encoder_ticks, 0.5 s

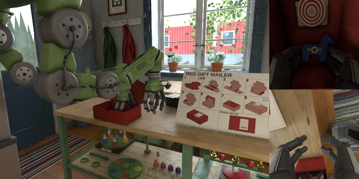R joints 13 -13 84 43 61 -149 -122, 516 -298 111, 0 0 -100, -98 19 0, 39, tips 18 -27 147, 18 28 147, -18 27 147, -18 -28 147. L joints -30 27 38 33 41 -121 -114, 576 -82 26, 0 0 -100, 100 -9 0, 65, tips 18 42 146, 18 -40 146, -18 -39 146, -18 40 146. Torso joints 716. Base. Camera -306 -697 403, 83 52 -21, 52 -85 -3
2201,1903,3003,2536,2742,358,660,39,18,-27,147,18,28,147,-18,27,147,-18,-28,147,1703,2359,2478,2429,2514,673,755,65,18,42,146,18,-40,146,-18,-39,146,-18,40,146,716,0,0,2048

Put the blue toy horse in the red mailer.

2202,1903,3002,2536,2742,358,660,39,18,-27,147,18,28,147,-18,27,147,-18,-28,147,1704,2359,2466,2432,2504,690,746,51,18,41,146,18,-39,146,-18,-38,146,-18,39,146,716,0,0,2048
